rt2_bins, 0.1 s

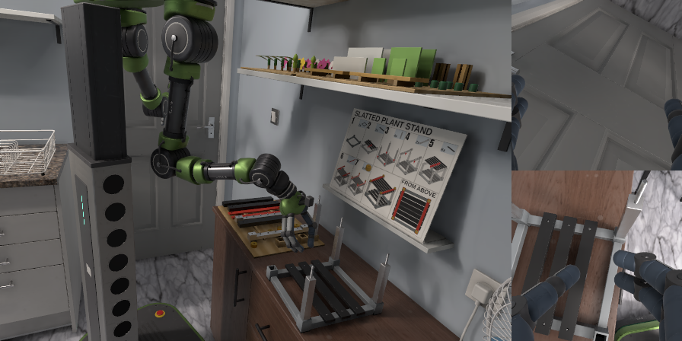R 225 -600 998, -7 -53 -85, -99 10 2, 32, tips 0 -25 145, 12 24 147, -12 24 147. L 531 686 1110, 33 34 -88, -94 6 -33, 126, tips 0 75 145, 12 -74 147, -12 -74 147. Base. Camera -440 -1066 1471, 66 68 -32, 73 -67 8

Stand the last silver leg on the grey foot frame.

0 141 136 129 128 128 143 191 128 128 128 128 128 128 128 128 128 128 128 128 128 128 128 0 128 128 128 128 128 128 128 128 128 128 128 128
